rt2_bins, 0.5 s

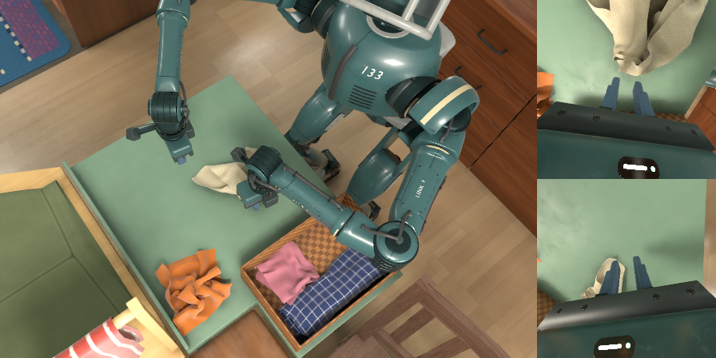R 518 -128 88, -1 0 -100, -18 -98 0, 24. L 422 81 54, -1 0 -100, -99 15 1, 25. Base. Camera 734 437 1212, -28 -31 -91, -79 61 4

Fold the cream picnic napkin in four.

0 128 128 128 128 128 128 199 124 114 121 128 128 149 197 128 128 128
